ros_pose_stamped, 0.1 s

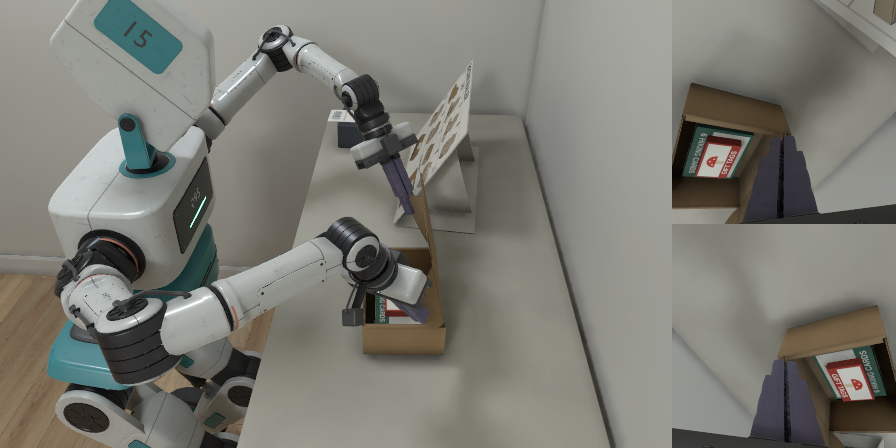R 574 -170 149, 39 37 -84, -84 52 -17, 2. L 554 144 149, 43 -33 -84, 78 61 16, 2. Base. Camera 548 -935 893, -11 80 -59, 99 12 -3
right_pose: {position: {x: 0.5743, y: -0.1700, z: 0.1486}, orientation: {x: -0.488, y: 0.826, z: 0.062, w: 0.275}}
right_gripper: {position: 0.0018}
left_pose: {position: {x: 0.5541, y: 0.1444, z: 0.1491}, orientation: {x: 0.440, y: 0.853, z: -0.047, w: 0.278}}
left_gripper: {position: 0.0018}
base: {forward: 0.0000, left: 0.0000, turn_left: 0.000}

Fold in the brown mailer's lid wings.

right_pose: {position: {x: 0.5583, y: -0.1560, z: 0.1449}, orientation: {x: -0.348, y: 0.889, z: 0.045, w: 0.295}}
right_gripper: {position: 0.0000}
left_pose: {position: {x: 0.5405, y: 0.1292, z: 0.1450}, orientation: {x: 0.297, y: 0.908, z: -0.031, w: 0.295}}
left_gripper: {position: 0.0002}
base: {forward: -0.0002, left: 0.0000, turn_left: 0.000}
